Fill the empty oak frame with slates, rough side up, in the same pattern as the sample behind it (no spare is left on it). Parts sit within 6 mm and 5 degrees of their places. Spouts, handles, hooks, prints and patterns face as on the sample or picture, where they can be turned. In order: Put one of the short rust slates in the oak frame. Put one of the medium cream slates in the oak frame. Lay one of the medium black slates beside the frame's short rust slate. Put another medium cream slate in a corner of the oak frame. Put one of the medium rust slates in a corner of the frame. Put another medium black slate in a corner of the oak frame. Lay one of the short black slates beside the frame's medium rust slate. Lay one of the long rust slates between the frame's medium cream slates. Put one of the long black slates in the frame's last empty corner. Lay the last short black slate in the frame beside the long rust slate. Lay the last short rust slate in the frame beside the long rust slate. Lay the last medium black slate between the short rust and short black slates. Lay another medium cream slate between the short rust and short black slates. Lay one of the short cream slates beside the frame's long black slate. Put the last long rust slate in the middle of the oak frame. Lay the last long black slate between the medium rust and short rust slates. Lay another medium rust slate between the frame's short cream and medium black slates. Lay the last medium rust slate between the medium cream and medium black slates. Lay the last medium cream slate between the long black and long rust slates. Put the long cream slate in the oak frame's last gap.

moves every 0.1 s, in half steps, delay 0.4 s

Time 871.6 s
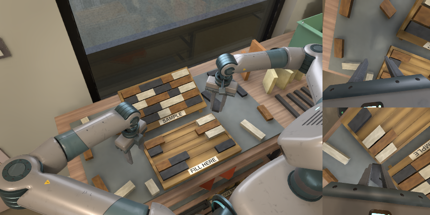C550 R559718424500600500410500544032e642648431 L465717369501600500552500586048e415632303

R438506401500548500500e402510501 L432520614501458502500e534518585
R444506409500548500500 L444520610501460502500e538518587
R453506420498548501500 L458520596501460502500e537522580
R466506440498540501500 L472518572502464503500e531520562
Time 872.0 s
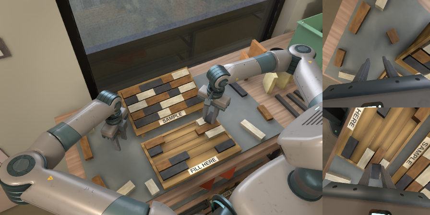C550 R548719408500600500425500566032e627651432 L449719385501600499530501595048e418634310

R479504460498530501500 L484512548502474503500e524514547
R488502479 L494508528
R496500488500508500500 L500502513501494502500
R499498496
